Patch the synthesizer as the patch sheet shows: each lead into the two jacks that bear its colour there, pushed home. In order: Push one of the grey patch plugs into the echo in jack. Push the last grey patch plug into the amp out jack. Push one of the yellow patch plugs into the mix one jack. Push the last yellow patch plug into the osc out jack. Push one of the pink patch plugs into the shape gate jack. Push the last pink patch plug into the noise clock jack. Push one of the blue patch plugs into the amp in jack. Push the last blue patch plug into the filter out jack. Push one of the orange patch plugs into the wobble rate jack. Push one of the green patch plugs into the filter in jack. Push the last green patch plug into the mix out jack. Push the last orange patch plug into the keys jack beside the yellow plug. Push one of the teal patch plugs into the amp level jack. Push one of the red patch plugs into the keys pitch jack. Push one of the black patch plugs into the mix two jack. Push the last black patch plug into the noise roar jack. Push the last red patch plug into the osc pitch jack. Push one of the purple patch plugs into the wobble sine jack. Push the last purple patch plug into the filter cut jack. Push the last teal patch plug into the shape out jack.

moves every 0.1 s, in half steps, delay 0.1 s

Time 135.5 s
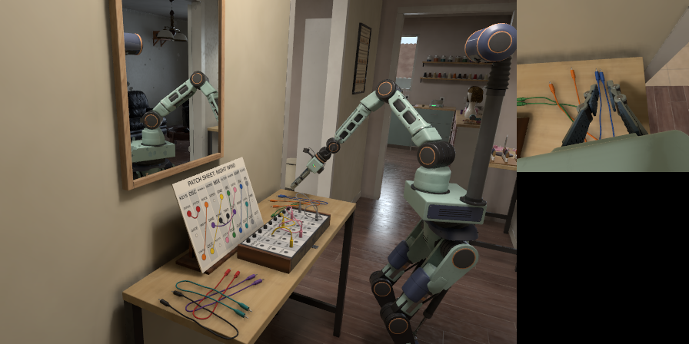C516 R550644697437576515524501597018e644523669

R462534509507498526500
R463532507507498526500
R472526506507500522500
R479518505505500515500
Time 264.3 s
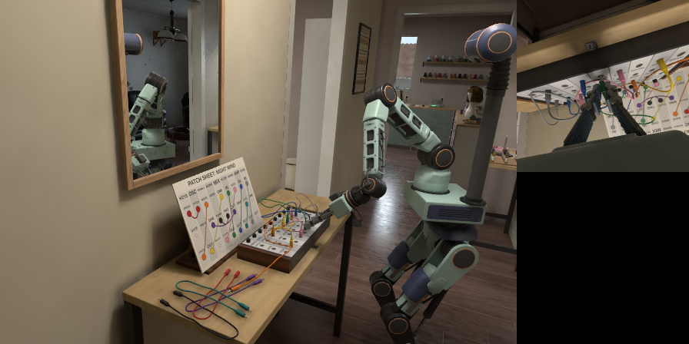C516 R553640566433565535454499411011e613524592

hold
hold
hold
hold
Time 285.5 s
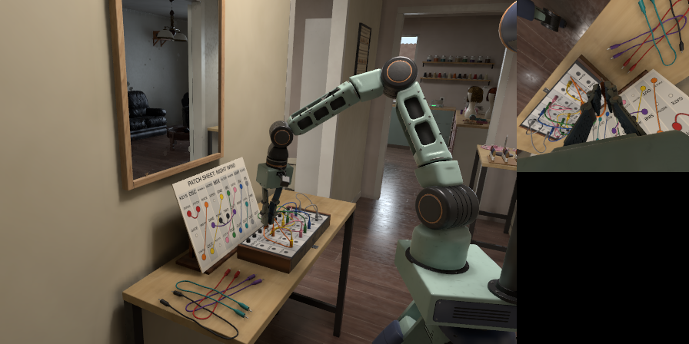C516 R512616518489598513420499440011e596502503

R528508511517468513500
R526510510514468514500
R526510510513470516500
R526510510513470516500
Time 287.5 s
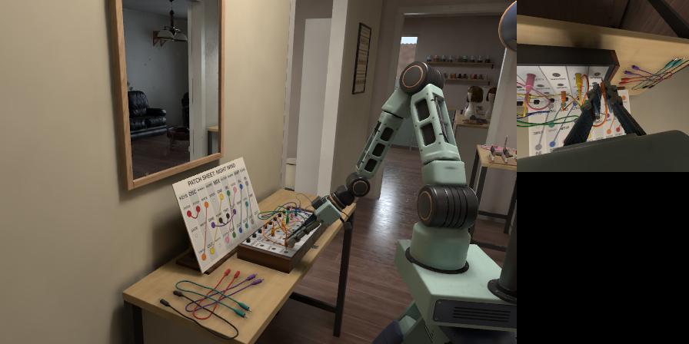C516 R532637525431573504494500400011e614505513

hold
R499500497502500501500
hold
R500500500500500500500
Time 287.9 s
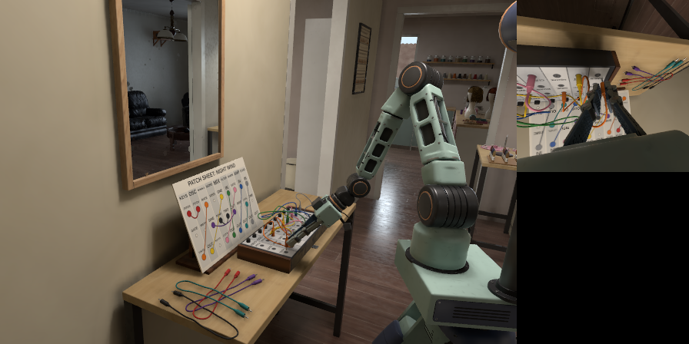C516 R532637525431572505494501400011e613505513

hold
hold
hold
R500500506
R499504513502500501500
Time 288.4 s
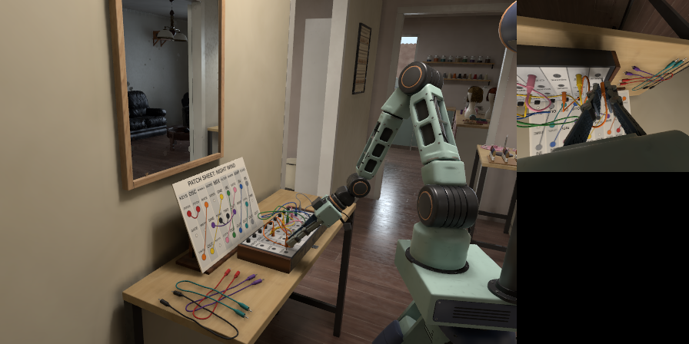C516 R532637525431572505494501400011e613505513

R498506510
R499508504
R499510502
R499512502
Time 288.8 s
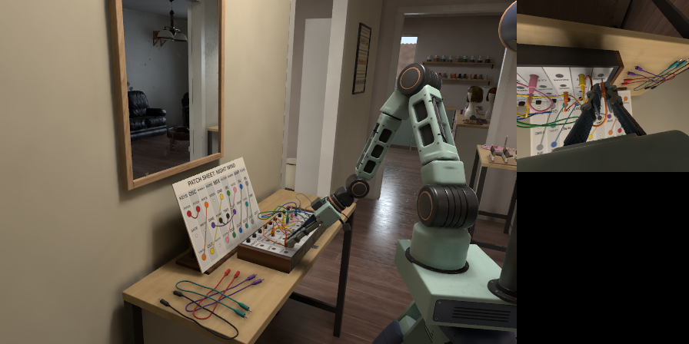C516 R532639527431572505494501400011e613507515

R500514500
R501516498
R502512501501500498500
hold
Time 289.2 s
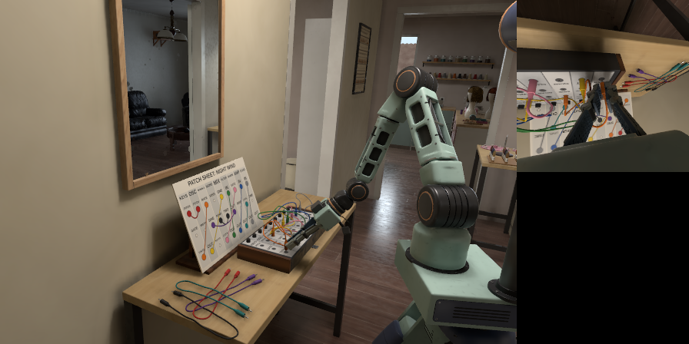C516 R532641527431572505494502400011e611509517

hold
hold
R502510501
R502518501
R502524501
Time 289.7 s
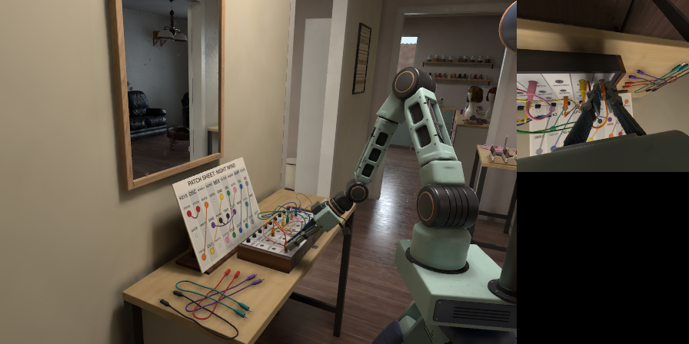C516 R532642527431572505494502400011e610510518

R502528501
R500520500
hold
hold
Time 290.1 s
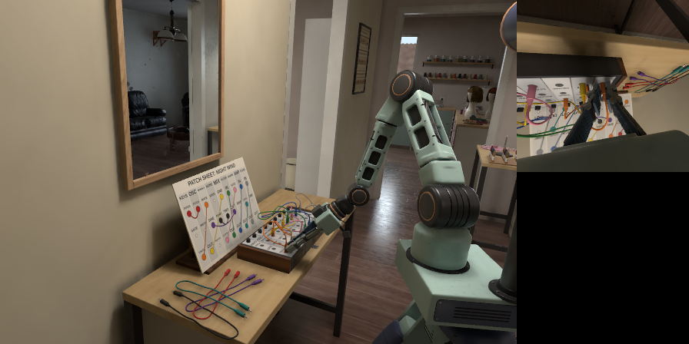C516 R532644527429571506494502400011e610511520

R500508500499500497500
R500498500500500500500
R500496500
hold
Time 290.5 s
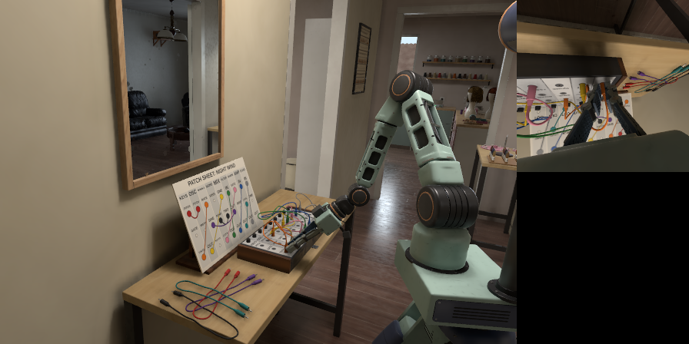C516 R532644527429571506494502400011e610511520

hold
R500496500499500502510
R500496500499500502508
hold
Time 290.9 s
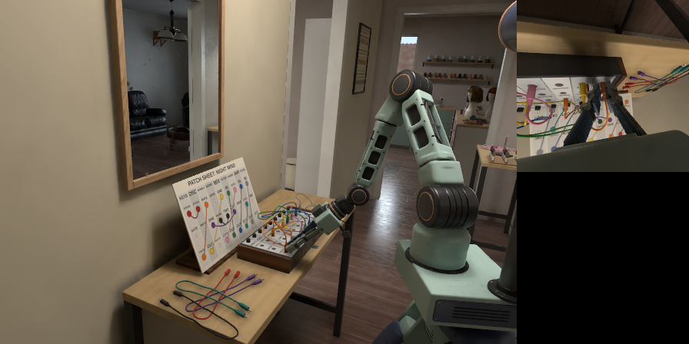C516 R532643527429570506494502400019e610511519

hold
hold
hold
R500484500500500500505
R500464500
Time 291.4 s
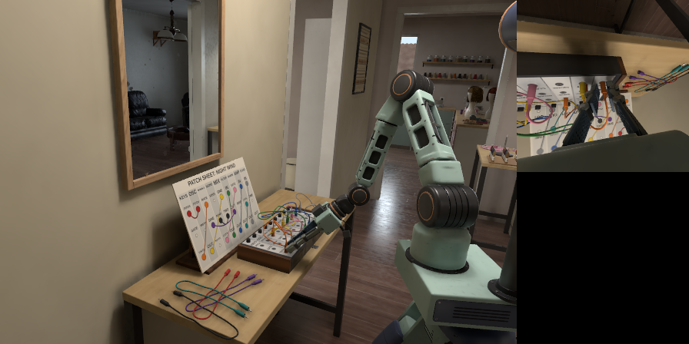C516 R532642527429570505494502400019e611510518

R496440499501500498500
R489424496500500496500
R475430488496504488500e519452424
R460448481495508481500e513470445
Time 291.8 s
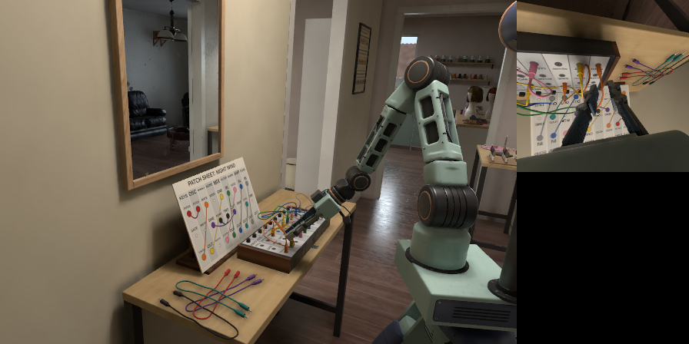C516 R530628526433574506493501400024e616499504

R454470480495510479500e515496489
R453482484497510480500e526520538
R453486482496510481500e515532555
R449488465492510476500e479526543
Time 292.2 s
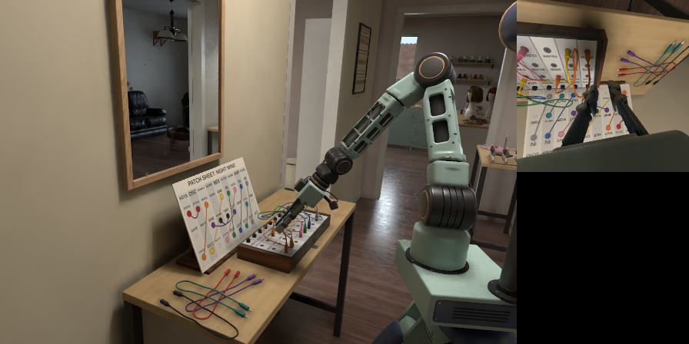C516 R520623522446584508486501401024e619502508

R437488457494512470500e440522533
R435494452493514467500
R438496449491514467500
R443498448491514467500
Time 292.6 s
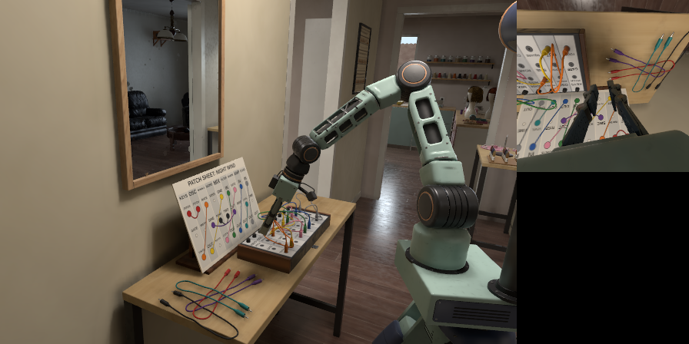C516 R506620512468595508476500403024e603507514

R442502444491514467500
R444506444491514469500
R447510443489514468500e390560501
R451516443489514468500e393568495
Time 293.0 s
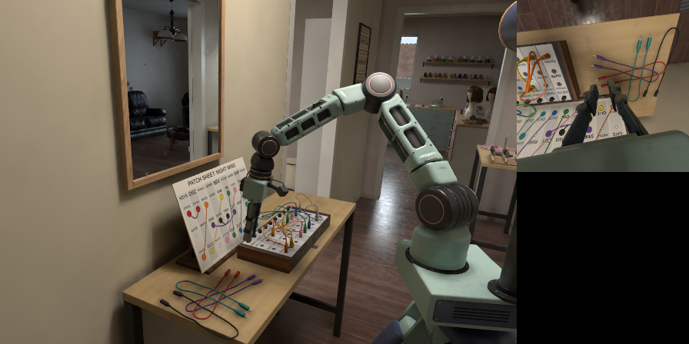C516 R494621499494600502466500406024e578518514

R455520440486514469500
R459526439486514469500
R464532443486514469500
R469540445485514471500
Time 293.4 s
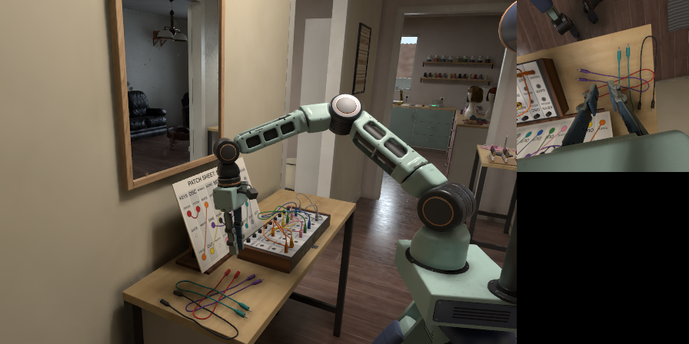C516 R485627486518598491456500410024e556535509

R477544448485514473500
R484550453484512475500
R490552460487510478500
R495546474491508484500
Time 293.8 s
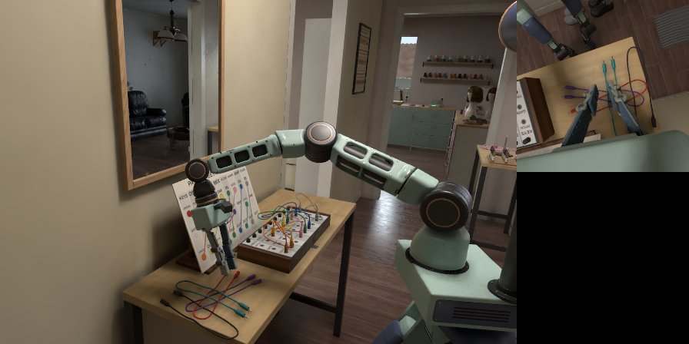C516 R482637476537590478448500415024e541554501

R497532486495504492500
R498518495
hold
R500500500
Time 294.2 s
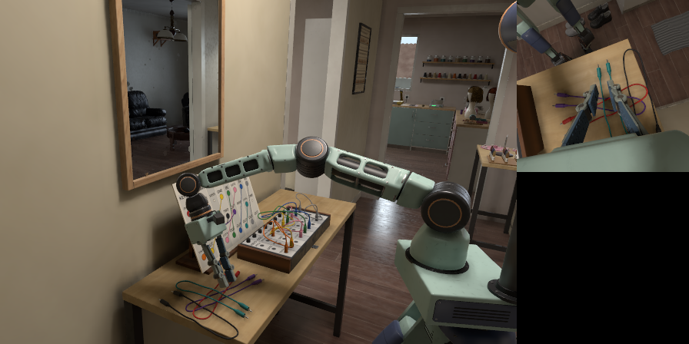C516 R481642474540588475447500415024e538559499

hold
R500500500500502500500
R510508497498504495500
R524522492492506488500e504528517
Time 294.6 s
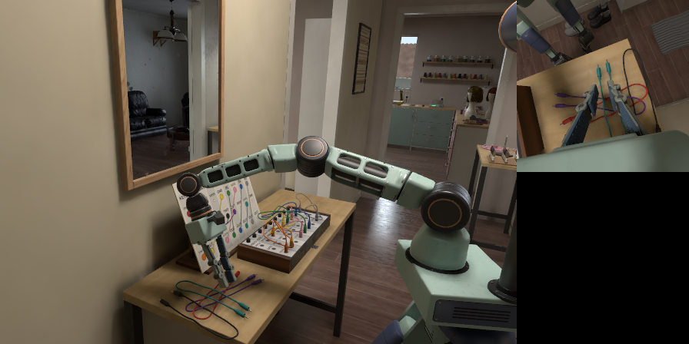C516 R482642473541588474445500416024e539560499

R542538486487508482500
R551548483484510479500
R542550484486510482500
R523544492492506488500
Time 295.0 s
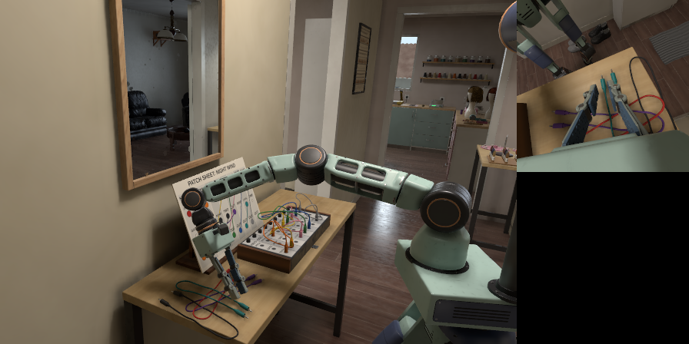C516 R491652470550578463440500420024e539569504

R510534497
R503524497
R500514500
hold
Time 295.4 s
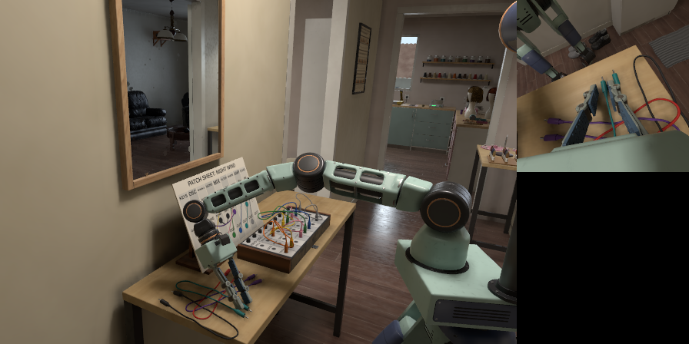C516 R492656470551577461439500421024e539572504

hold
R500506500500500500490
R500502500500500500490
R500502500502500501490
R500500500502500501482
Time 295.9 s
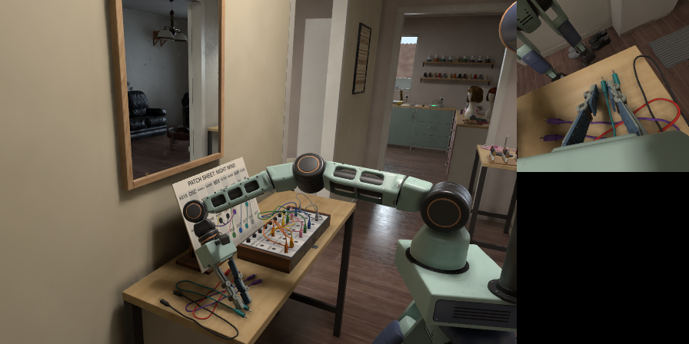C516 R492656470551576460439500421014e539572504

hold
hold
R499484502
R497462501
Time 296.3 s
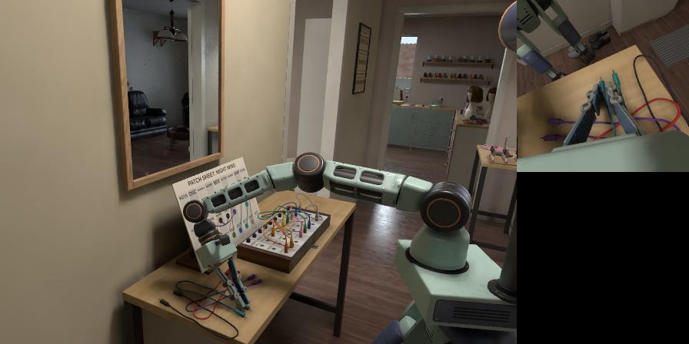C516 R492656470551577461439500421011e539571504

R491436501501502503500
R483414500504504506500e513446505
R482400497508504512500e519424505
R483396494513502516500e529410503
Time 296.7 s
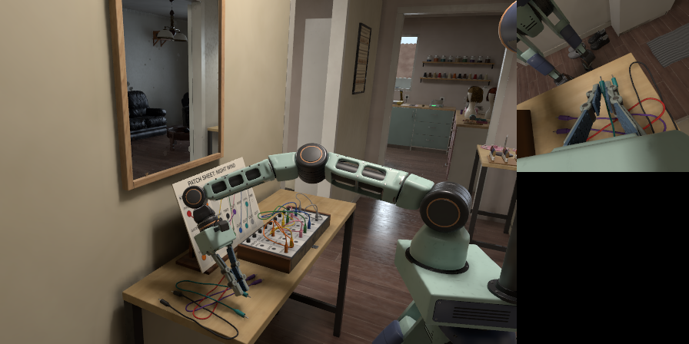C516 R490641470547579462437500422012e542559505

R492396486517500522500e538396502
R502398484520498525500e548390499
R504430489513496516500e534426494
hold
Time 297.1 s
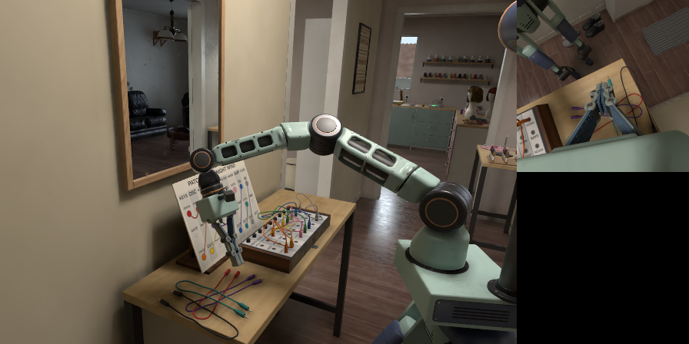C516 R489619467533591474438500421000e550538504

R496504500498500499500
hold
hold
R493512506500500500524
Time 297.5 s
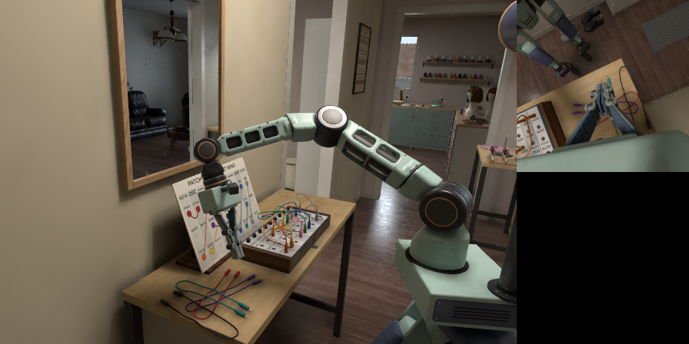C516 R489618467533591474438500421000e550538504

R487528512501498498500
R480550518499494497500
R474568522497492497500
R474580524496490494500
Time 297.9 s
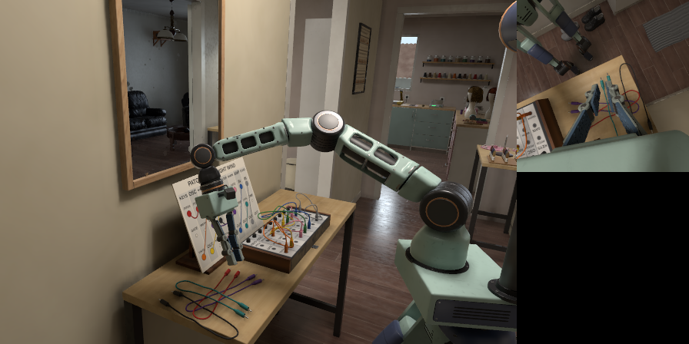C516 R485626470535590474441500420024e545547503

R478576519498490495500
R485558511499492497500
R491538507
R496518505
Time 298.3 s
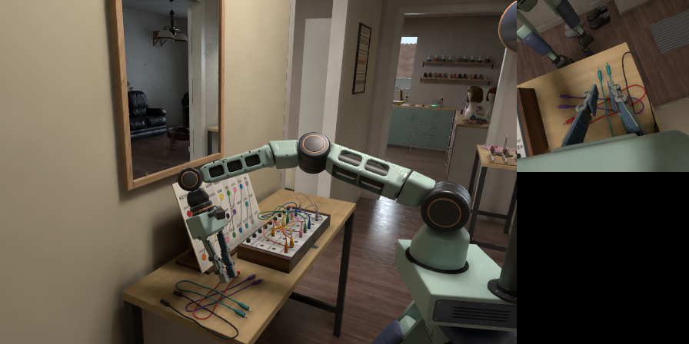C516 R481640474540588475446500416024e539559499

hold
R500500500
hold
R503502499498500499500
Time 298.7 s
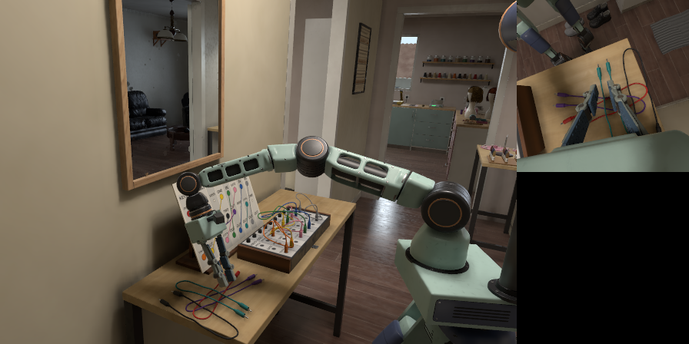C516 R481642474539588475446500416024e539559499

R513512494496502494500e501518509
R528524489492504488500
R543540482486506480500
R550548481483508476500
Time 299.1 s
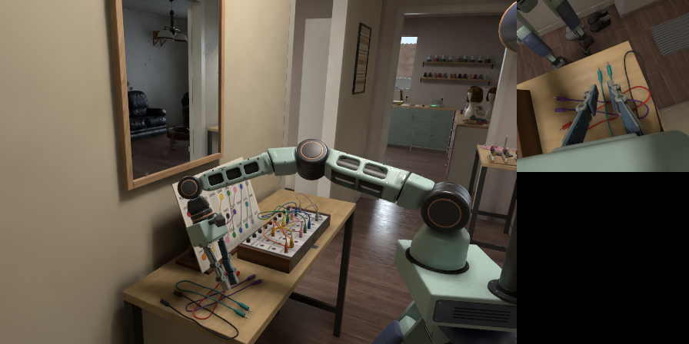C516 R485645472544585470444500417024e539564501

R540552485487506482500
R520542493493502491500
R508532497
R503524499
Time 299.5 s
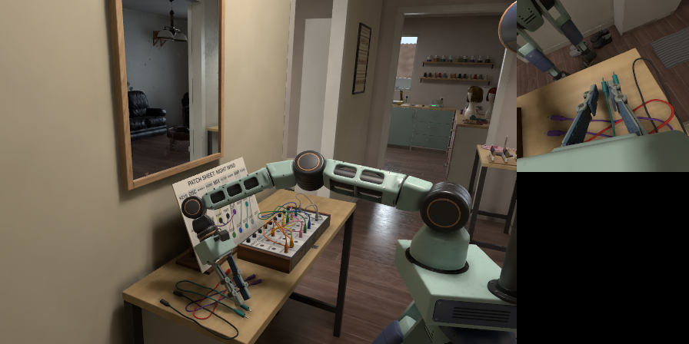C516 R492655470552576462441500419024e538573502

hold
R500508500
hold
hold
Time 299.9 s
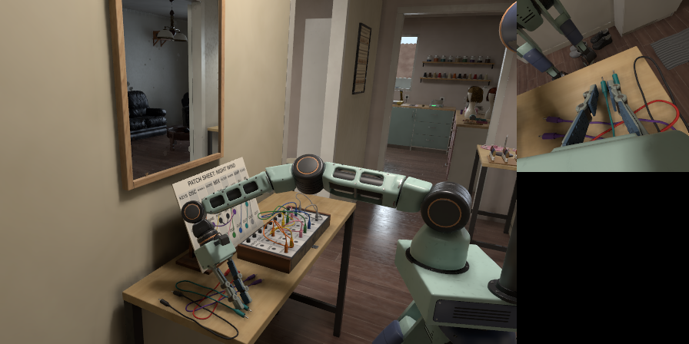C516 R492656470552576462441500419024e538573502

R500506500500500500490
R500502500500500500490
R500502500502500501490
R500500500502500501492
R499500502500500500493
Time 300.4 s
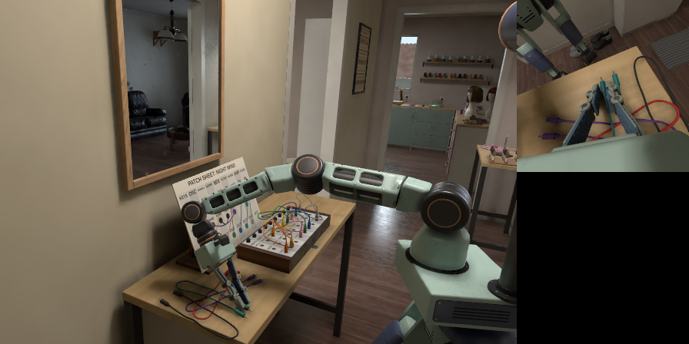C516 R492656469552576462441500419012e538573502

R499500502500500500494
R500500500500500500494
R500500500500500500494
R500498500
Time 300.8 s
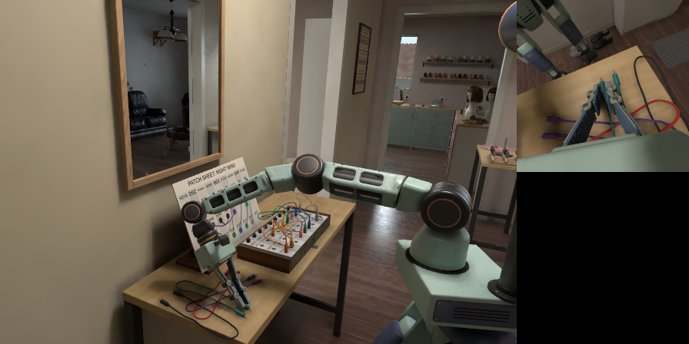C516 R492657470552576462441500419011e538573502

R498484499
R496464500501502503500
R490436503503504503500
R487414501504504506500e512446509
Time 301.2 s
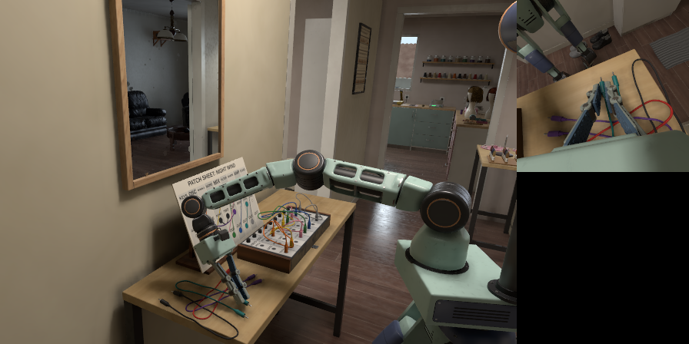C516 R491649470551577462440500420011e539567503

R484400498508502512500e520428510
R485396494513502518500e528408506
R492394488517500522500e542392503
R502394484519498524500e549386500
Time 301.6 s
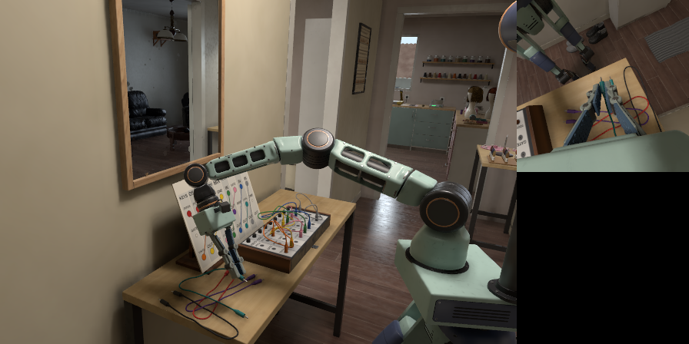C516 R488627469540587470439500421011e545548505

R509396482517496524500e559390492
R513392483517494524500e561396487
R516390485515494523500e561406481
R518392486514494520500e561416476
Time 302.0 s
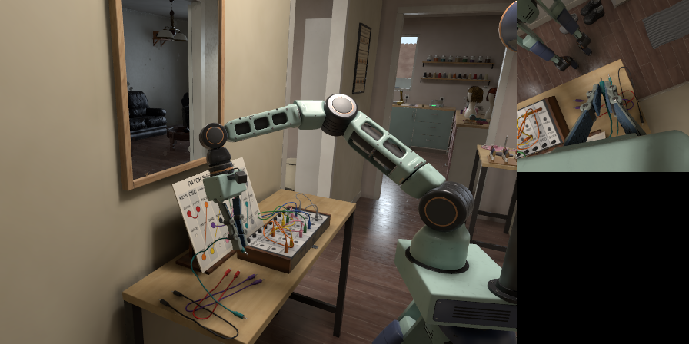C516 R491604465523596483442499418011e558525502

R520392486514494518500e559424474
R520392488513492518500e558434471
R515390493513490518500e560440467
R515390495512490520500e560444467
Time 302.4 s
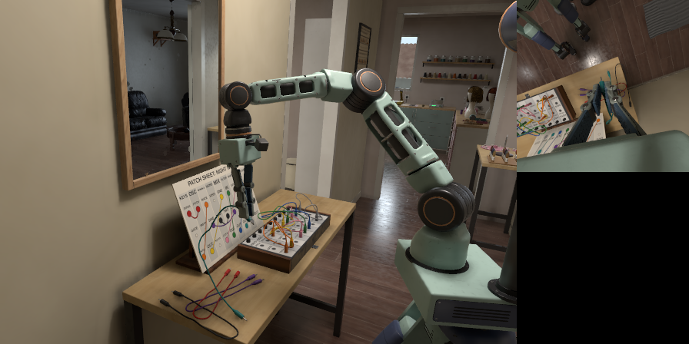C516 R495580463509599493447499415011e572509496

R512388496512490520500e558450466
R510392502512490520500e551460468
R505414504509492514500
R500436506507494509500
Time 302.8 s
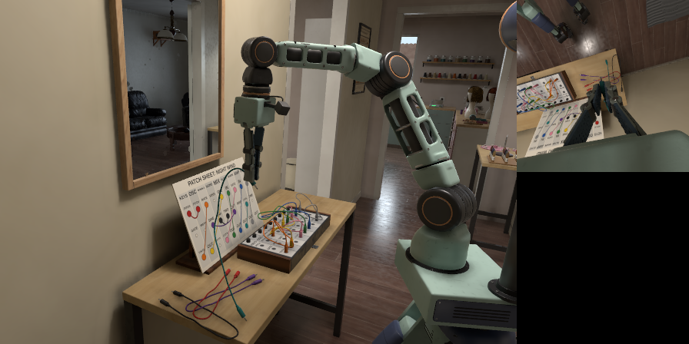C516 R498558463495600502454499411011e583500489

R495446507505496508500
R496448509505498510500
R504450512503500508500
R513450518504502506500
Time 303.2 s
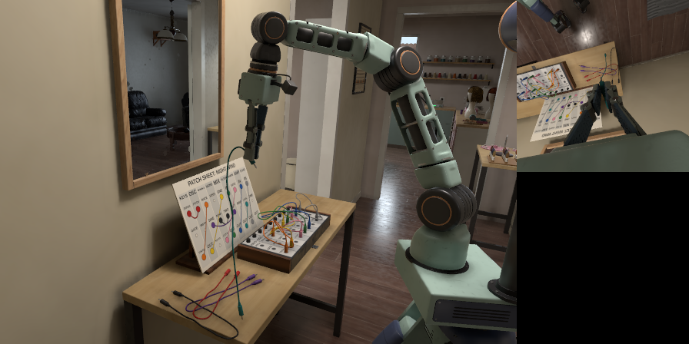C516 R497546465489599505455499411011e587498486

R522438526504502506500e531486491
R531422531503502508500e537484488
R537418538504504506500e537484486
R539422538505506504500e534488483
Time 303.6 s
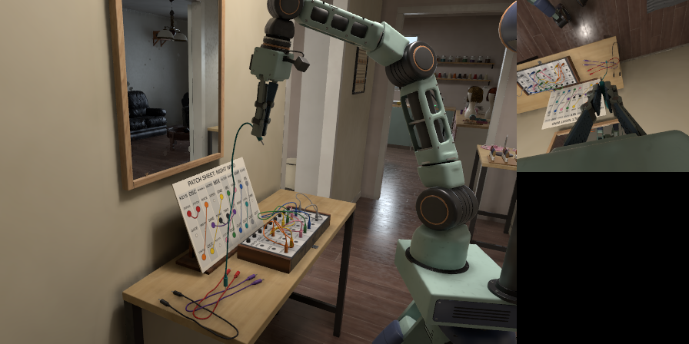C516 R503531471484598508454499411011e595494483

R545430545503510503500e534488483
R553438550501512503500e539488483
R563448559500514500500
R571456566501516498500
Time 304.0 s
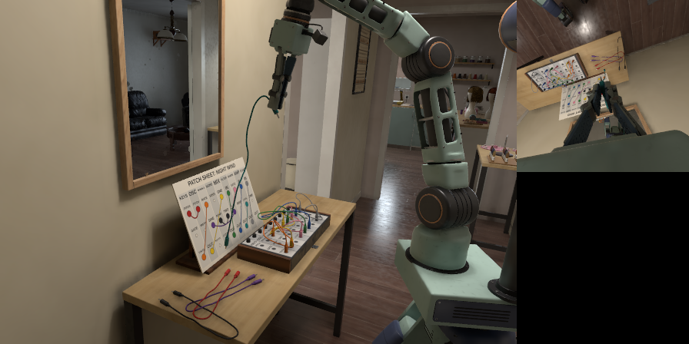C516 R514517482482598510446499416011e604491479

R574466569500518496500
R576474574498520493500e533492481
R574480580498522495500e530496490
R573484584498522495500e526500499
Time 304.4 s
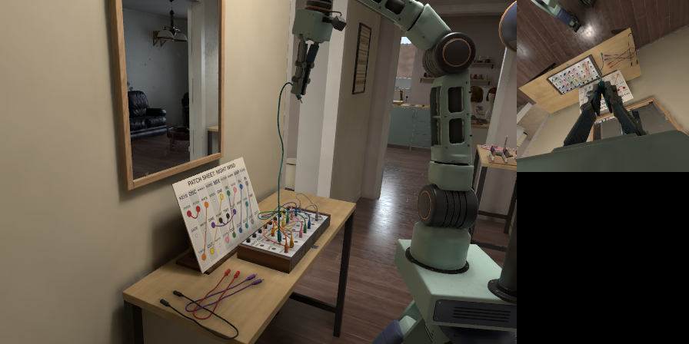C516 R530510498486598511434499424011e612489474

R570488585499522497500e525502512
R566492590503522499500e529502520
R564494595504522500500
R558496595506522502500
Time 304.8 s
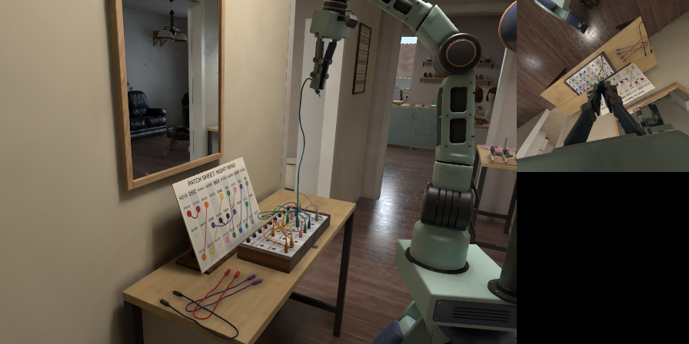C516 R545508518488598513423500436011e617490478

R551498597509522504500
R549500602511522504500
R544500603511520504500
R542500604510518506500
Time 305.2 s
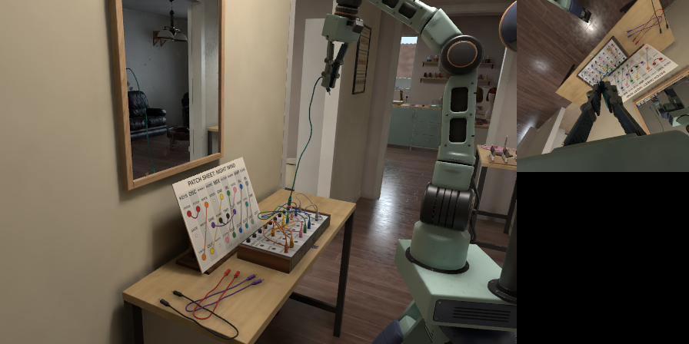C516 R555508539488597521414500449011e621491482

R541500606514518508500e518508526
R538500607517518506500e517510524
R535500605519516507500e516508521
R530500606521514508500e516508519
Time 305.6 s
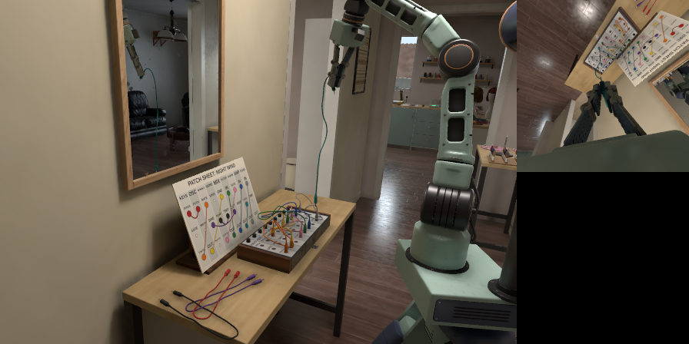C516 R563508562486593533408500460011e625493489

R533500609522514509500e516510519
R529500608523514507500e515510523
R527502609523512507500e513512528
R526504611523512507500e510514530
